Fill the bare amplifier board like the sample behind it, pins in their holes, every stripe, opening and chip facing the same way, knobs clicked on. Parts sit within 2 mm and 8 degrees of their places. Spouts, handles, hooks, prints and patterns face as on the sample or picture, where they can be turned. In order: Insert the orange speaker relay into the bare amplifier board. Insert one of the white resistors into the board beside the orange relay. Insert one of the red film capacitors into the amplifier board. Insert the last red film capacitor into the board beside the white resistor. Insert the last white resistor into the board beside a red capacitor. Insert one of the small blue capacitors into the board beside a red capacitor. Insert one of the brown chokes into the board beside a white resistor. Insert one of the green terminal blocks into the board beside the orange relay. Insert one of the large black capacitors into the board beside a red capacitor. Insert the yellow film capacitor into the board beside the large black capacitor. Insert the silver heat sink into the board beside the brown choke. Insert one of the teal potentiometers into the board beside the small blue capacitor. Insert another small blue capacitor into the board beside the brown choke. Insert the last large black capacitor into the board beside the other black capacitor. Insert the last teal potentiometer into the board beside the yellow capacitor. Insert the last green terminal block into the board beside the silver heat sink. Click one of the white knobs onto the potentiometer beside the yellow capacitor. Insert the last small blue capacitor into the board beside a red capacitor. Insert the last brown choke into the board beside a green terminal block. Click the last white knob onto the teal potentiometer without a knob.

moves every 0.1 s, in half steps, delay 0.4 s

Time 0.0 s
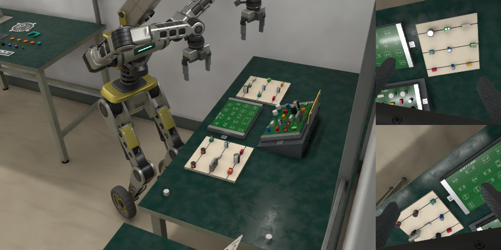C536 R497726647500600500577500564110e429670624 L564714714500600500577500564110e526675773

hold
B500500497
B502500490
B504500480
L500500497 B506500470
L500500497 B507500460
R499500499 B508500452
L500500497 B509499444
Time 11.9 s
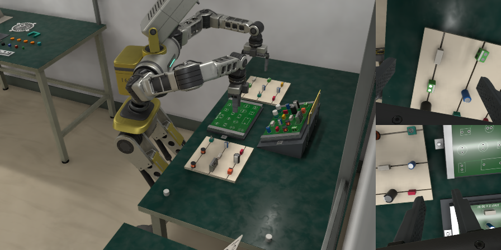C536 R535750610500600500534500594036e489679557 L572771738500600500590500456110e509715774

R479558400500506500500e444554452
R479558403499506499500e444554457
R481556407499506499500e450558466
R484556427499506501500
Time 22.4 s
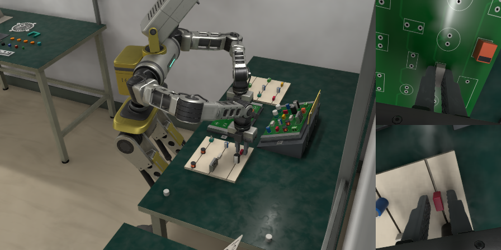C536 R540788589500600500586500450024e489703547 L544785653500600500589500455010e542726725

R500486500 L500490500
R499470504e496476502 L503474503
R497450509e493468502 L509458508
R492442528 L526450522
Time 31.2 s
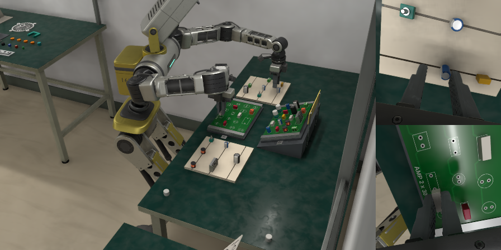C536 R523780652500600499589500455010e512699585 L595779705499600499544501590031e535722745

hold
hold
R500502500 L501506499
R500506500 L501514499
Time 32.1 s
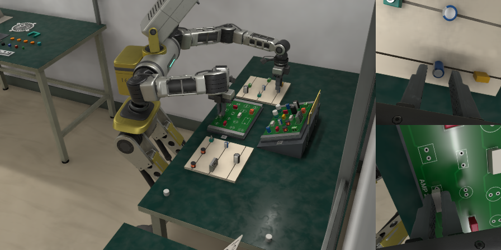C536 R523783654500600500589500455010e513701588 L598782706500600500545500590031e536723743

hold
hold
hold
R500500500500500500510 L500500500500500500469
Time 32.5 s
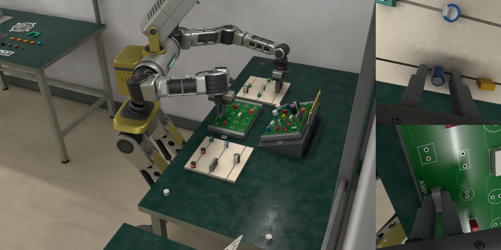C536 R523785654500600500590500456010e514702588 L598787706500600500544500590031e536724742

R500500500500500500508
hold
hold
hold
hold
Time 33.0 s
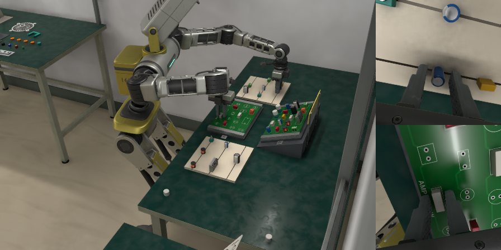C536 R523785654500600500590500456019e514702588 L598787706500600500545500590031e536724742

hold
hold
R500496500 L500496500
R500490500 L500488500
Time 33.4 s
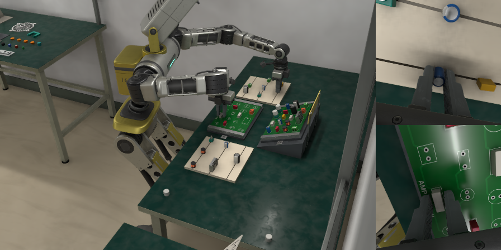C536 R523785654500600500590500456018e514702588 L598787706500600500545500590015e536724743

R498476496 L497472497500502500500
R496460490 L491452495500506500500
R489452471 L476442488500520500500
R480454445 L451446476500540500500
R470466421500500500516e463466423 L431462462500560500500
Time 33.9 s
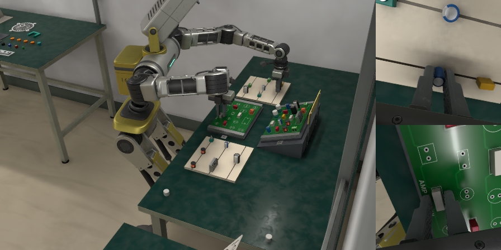C536 R523784654500600500590500456018e513702588 L598787706500600500545500590015e536724743

R463484403e453474411 L417482457501572501500e485490527
R459496395 L408494454500578503500
R458500393 L408498451500578503500
R458504393 L407504450500580503500
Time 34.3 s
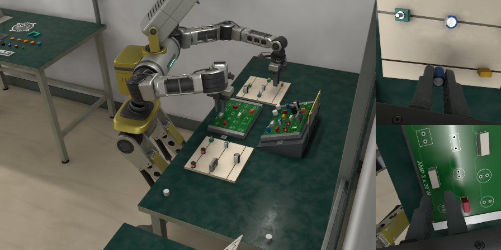C536 R521775648500600500590500456018e510696580 L592775703500600500558500581015e534720747

R458506393 L408506451499580501500
R459512395e403512416 L408514454499578501500
R461524396e399520426 L411524454500576500500e507506493
R466534412 L423532459500566500500
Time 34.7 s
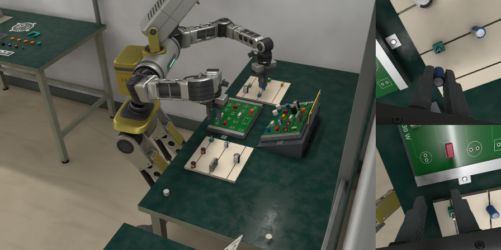C536 R513773629501600500590500456034e498693559 L576772695500600500590500544015e532719752

R474538434 L444536469500548500500
R485532461e458534477 L464530482499530501500
R494516483e481524488 L484516493
R498504496e494512494 L499504499500502500500
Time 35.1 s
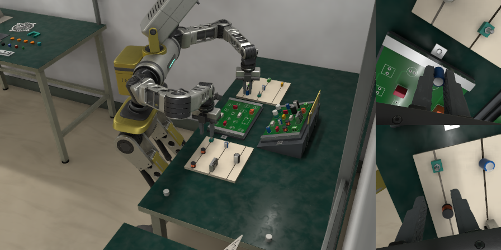C536 R504776603501600500590500456034e477696540 L554776683500600500598500479015e532721751

Re503504503
hold
L500498500
hold
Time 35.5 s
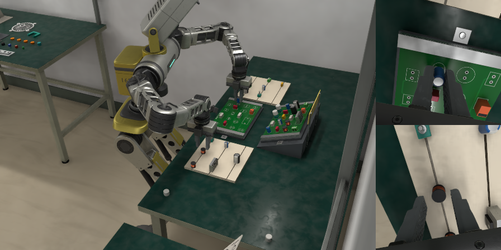C536 R500782593500600500590500456034e466702534 L545781678500600500589500455015e532723750

R500504500 L500502500
R501510499 L500504500
R501518499 L500506500
R500526500 L500508500
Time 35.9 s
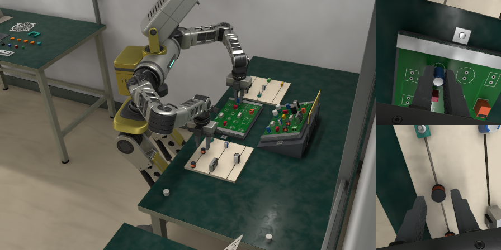C536 R500782593500600500590500456034e466703534 L545782678500600500589500455015e533723749

R500524500 L500510500
R501516499 L500510500
L500506500
R500502500
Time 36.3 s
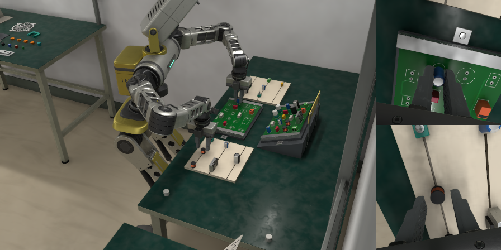C536 R500784593500600500590500456034e467704534 L545782678500600500589500455015e533724749

hold
hold
R500500500500500500466 L500500500500500500510
L500500500500500500508
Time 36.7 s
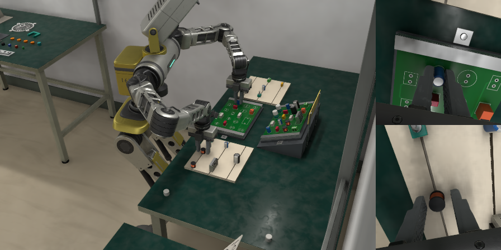C536 R500788593500600500590500456034e468706534 L545784678500600500589500455015e532724749

hold
hold
R500494500 L500496500
R500486500 L500490500
R503472503500504500500 L500478500
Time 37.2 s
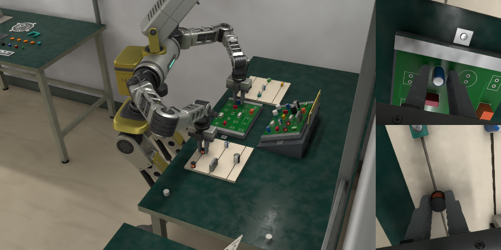C536 R500788593500600500590500456018e468706534 L545784678500600500589500455025e532724749

R506452508500508500500 L501464501
R519442524499520501500 L504456510
R535444544499540501500 L509458525
R551460565500558500500e580464546 L519470543499500501506
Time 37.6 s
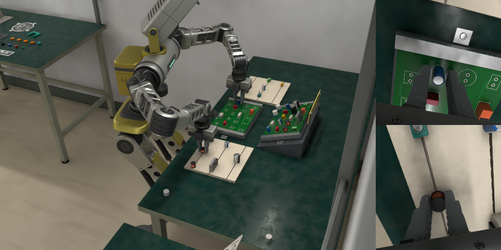C536 R500786593500600500590500456018e468705534 L545783678500600500589500455023e533724749

R561482578500572500500e595474560 L530486564
R567494583500578500500e596482573 L534496580
R567500586501580499500 L537500585
R567502586501580499500 L537502585
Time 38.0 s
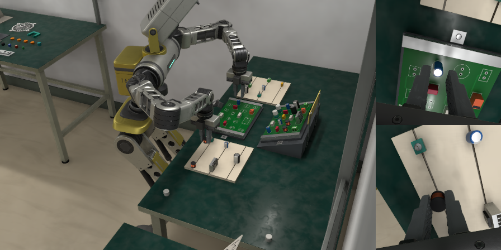C536 R504775598500600499581500441018e473700537 L546775681500600500589500455023e532721752

R567504586501580499500 L537506585
R566514585500578500500 L537516585
R564524581500576500500 L536528584501500499500
R555534570500566497500 L530538573
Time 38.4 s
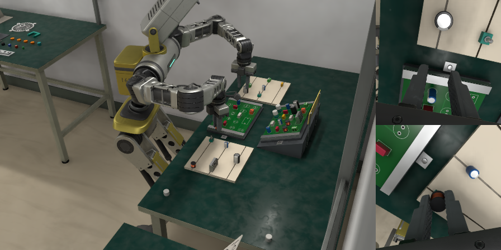C536 R518773616499600499537500407018e493695552 L553773697500600499589500455029e523718763

R542538551500550497500 L524542553
R526532531501530499500 L513534532
R512518511500514500500 L506516514
hold
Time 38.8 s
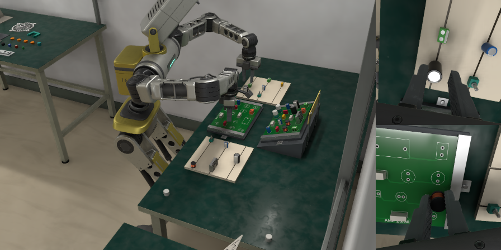C536 R530775632499600500487500401018e507698571 L560775713499600499589500455029e514718770

R500500500 L501500499
R500500500
hold
hold
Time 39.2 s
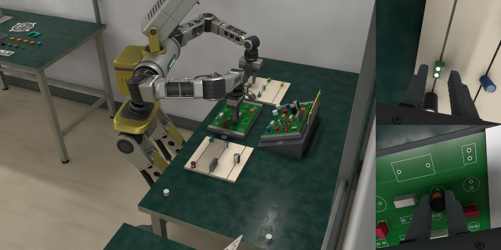C536 R538782642499600500455500410018e511702580 L564783723500600500589500455029e512719772

R500502500 L499504499
R501506499 L499512499
R501508499 L499520499
R500508500 L499522499
R500508500 L499518499
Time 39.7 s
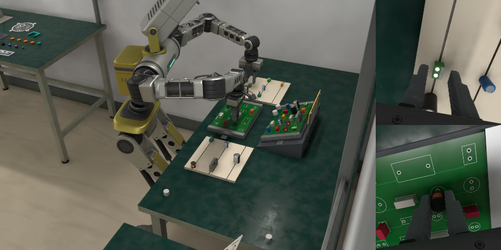C536 R538782642499600500455499410018e511703580 L565783723500600500589500455029e512719772

R500508500 L500510500
hold
L500500500
hold
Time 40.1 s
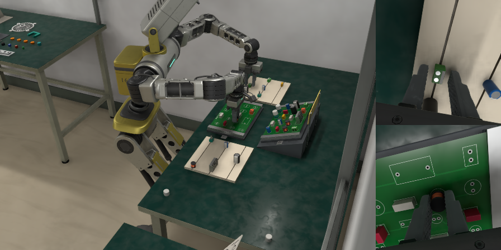C536 R538783642499600500456499410018e512703580 L564786723500600500589500455029e512720772

hold
R500500500501500499510 L500500500500500500472
R500500500501500499509
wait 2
R500496500 L500496500
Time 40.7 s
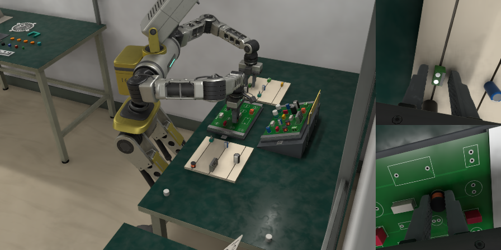C536 R538785642499600500456499410018e512704580 L564788723500600500589500455029e512720771

R500490500e499488501 L500488500
R500478500 L500470497e503484500
R499462499 L500450492e503480500
R498454484 L499440475
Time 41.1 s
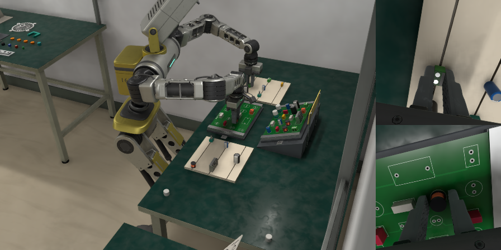C536 R538785642500600500455500410027e512704580 L564788723500600500589500455013e512720771

R498456465 L500444450
R496468435499500501511 L500460428
R492484404 L500480414
R490496383500500500500 L498496407
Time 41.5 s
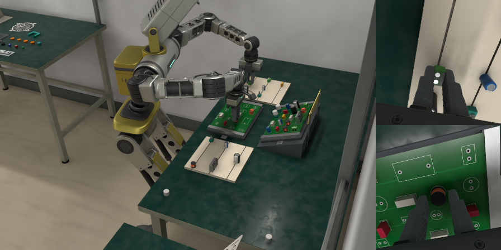C536 R538780642500600500456500410027e511700580 L564781722500600500589500455013e512718772

R489502376 L499500405
R490502374 L499502405
R490502374e428502425 L499506405
R489508376e426502435 L499514408
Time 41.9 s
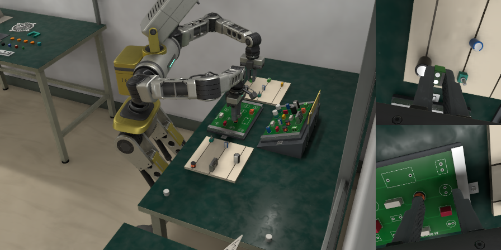C536 R538773632500600500456500410038e505696568 L564773711500600500589500455013e520717765

R490514380 L499524411
R492520395 L500534422e530512437
R494524420 L500540442
R496518452 L499532466
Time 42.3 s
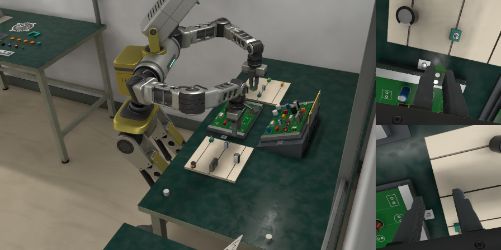C536 R535773605500600500456500410038e490697549 L564773690500600500589500455013e532719752

R498508482 L500518486
R500502497
hold
hold
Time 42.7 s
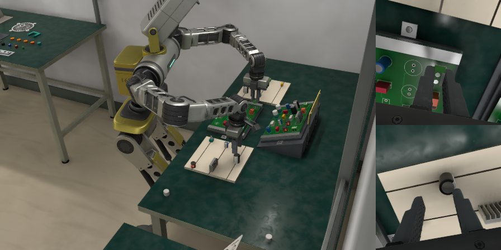C536 R533777579500600500456500410038e477700539 L564780671500600500589500455013e538722738

R500500500
hold
R500504500
R500512500500502500500 L500504500
R500522500 L500508500
R500532500 L499510499
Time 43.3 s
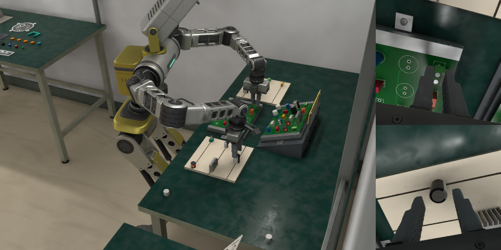C536 R533778576500600500456500410038e476701538 L564782669500600500589500455013e539724736

R500532500 L499508499
R500520500 L500508500
R500508500
L500502500
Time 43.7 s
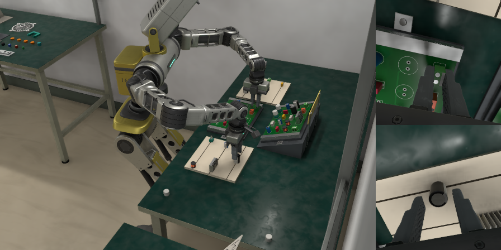C536 R533781576500600500455500411038e477702538 L564783669500600500589500455013e539724736

hold
hold
R501500501500500500462 L500500500500500500510
L500500500500500500508
